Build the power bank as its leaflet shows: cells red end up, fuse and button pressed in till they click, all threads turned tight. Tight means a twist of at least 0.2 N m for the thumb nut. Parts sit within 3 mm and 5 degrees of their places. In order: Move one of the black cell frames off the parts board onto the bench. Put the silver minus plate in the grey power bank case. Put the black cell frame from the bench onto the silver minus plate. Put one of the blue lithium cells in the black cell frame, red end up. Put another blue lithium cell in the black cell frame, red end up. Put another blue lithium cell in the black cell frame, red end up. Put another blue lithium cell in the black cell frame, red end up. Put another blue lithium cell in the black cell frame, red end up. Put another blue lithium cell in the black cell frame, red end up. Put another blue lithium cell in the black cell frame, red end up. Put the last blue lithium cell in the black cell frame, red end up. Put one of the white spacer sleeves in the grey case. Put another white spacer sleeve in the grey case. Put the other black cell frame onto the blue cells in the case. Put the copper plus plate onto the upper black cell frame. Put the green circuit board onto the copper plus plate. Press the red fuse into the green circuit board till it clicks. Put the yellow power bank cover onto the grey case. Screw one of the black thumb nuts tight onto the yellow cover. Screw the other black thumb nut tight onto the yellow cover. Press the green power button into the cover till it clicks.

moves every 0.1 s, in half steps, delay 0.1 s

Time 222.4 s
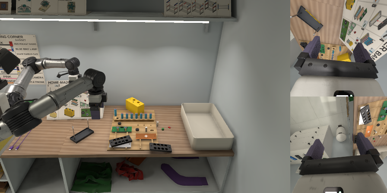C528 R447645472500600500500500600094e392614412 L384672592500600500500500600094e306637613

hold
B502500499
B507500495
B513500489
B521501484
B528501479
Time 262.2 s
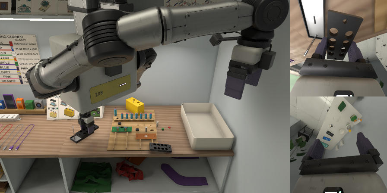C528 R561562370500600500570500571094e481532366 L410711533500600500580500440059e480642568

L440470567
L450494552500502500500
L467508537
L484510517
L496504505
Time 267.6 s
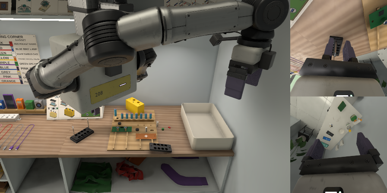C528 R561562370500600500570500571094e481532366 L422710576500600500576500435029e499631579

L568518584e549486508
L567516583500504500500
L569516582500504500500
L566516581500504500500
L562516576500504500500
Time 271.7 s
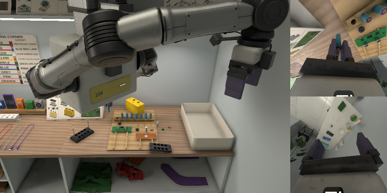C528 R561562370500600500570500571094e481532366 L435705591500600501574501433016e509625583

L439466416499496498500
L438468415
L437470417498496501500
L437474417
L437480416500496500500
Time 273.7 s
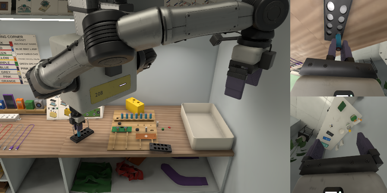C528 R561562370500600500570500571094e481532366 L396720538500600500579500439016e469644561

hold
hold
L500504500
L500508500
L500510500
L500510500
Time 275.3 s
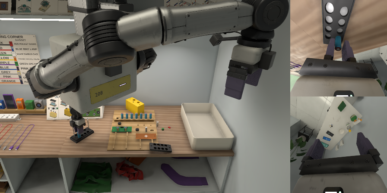C528 R561562370500600500570500571094e481532366 L396725538500600500579500439023e468646559

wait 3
L500478500
L500452500
L499424503e512480528
L503412505500502500506
L520420517500508500500
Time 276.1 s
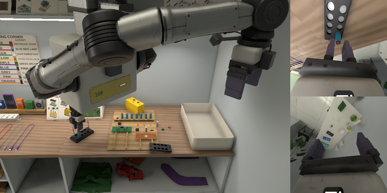C528 R561562370500600500570500571094e481532366 L396713538500600500579501439023e471642565

L542438534499516498500
L565464552499524498500
L577486562499530498500
L584504567500532500500e591490528
L582508568500532500500e591490521
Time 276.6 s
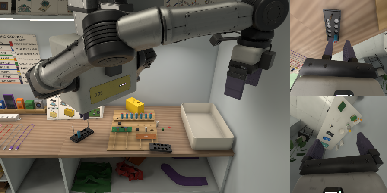C528 R561562370500600500570500571094e481532366 L411702550500600500566500425029e489637575

L582512568500530500500e588488518
L579514567500530500500
L581516566500532500500
L583514565500532500500
L581516566500532500500
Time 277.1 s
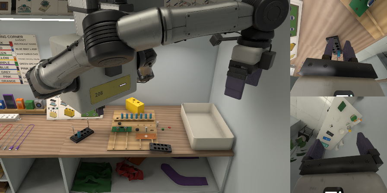C528 R561562370500600500570500571094e481532366 L432706567500600500542500409029e511632578

L579516567500530500500
L580522565500530500500
L579526563500530500500e557484493
L577532562500528500500
L569532557500526500500
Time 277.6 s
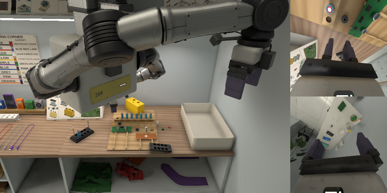C528 R561562371500600500570500571094e481531366 L453711584500600500515500401029e526627578

L552526545500520500500
L532518528500514500500
L516510514
hold
hold
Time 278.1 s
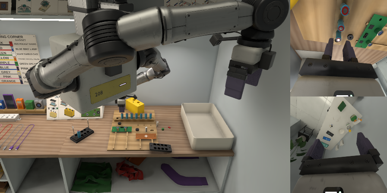C528 R561562370500600500570500571094e481532366 L463716593500600500502500400029e530625578

hold
hold
L499512498
L499526498
L501532497
L502526499
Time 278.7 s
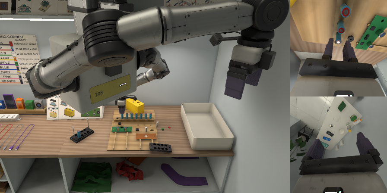C528 R561562370500600500570500571094e481532366 L463721593500600500502500400029e528627577

L501522502
L498520501
L500514500
L500508500
hold
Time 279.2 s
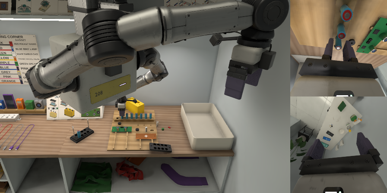C528 R561562370500600500570500571094e481531366 L463725593500600500502500400029e527630576

hold
L500500500500500500471
hold
hold
hold
hold
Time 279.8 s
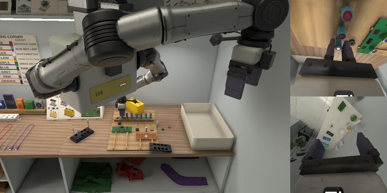C528 R561562370500600500570500571094e481532366 L463725593500600500502500400017e527630576

hold
hold
hold
L500472500
L500440500
L497414499e531460513
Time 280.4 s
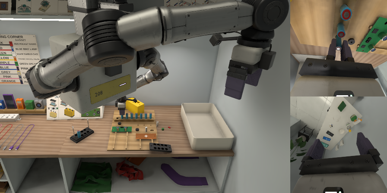C528 R561562370500600500570500571094e481531366 L463719593500600500502500400016e529626577

L490408494500498500500
L464418474499488498500
L435434457499478498500
L414454443500470500500
L407468437500468500500
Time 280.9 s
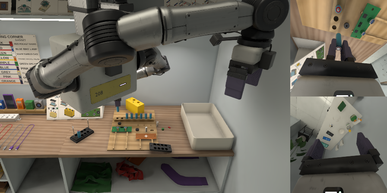C528 R561562370500600500570500571094e481532366 L452700585500600500516500401016e527622581

L407476437500468500500
L405482437498468501500e420534498
L405484437498468501500e416534494
L405486434500468500500e409528493
L405484437500466500500e405522490
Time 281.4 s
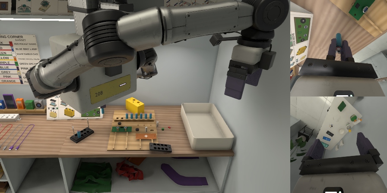C528 R561562370500600500570500571094e481532366 L427695568500600500544500410016e505630580

L405484437500466500500
L404486435500468500500
L404492435500468500500
L404500435500466500500
L409510436500468500500e403514460
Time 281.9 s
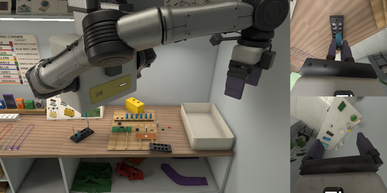C528 R561562370500600500570500571094e481532366 L402693551501600500569500428016e478633575

L423534447501474502500
L444558461499480503500
L472574481
L493580495500496500500
L503576501
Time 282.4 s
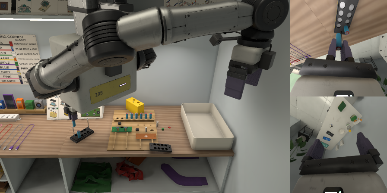C528 R561562370500600500570500571094e481532366 L389707543500600500579500439016e465639564

L503564501
L500550500
L501540502
L503524501
hold
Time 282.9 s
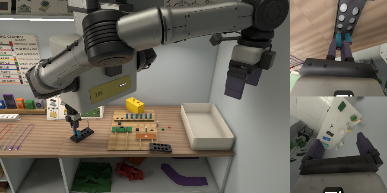C528 R561562370500600500570500571094e481532366 L389720543500600500579500439016e463642560

hold
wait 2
L498500501
L498504501
L499508503500502500500
L501510502
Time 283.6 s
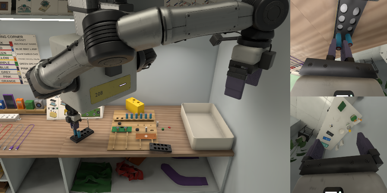C528 R561562370500600500570500571094e481532366 L389721543500600500579500439016e463643559

L500510500
L500510500
L500512500
L500510500
L500510500
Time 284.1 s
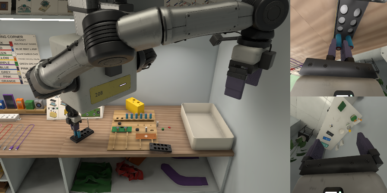C528 R561562370500600500570500571094e481532366 L389723543500600500579500438016e462644558

L500508500
L500506500500500500510
L500504500500500500507
hold
hold
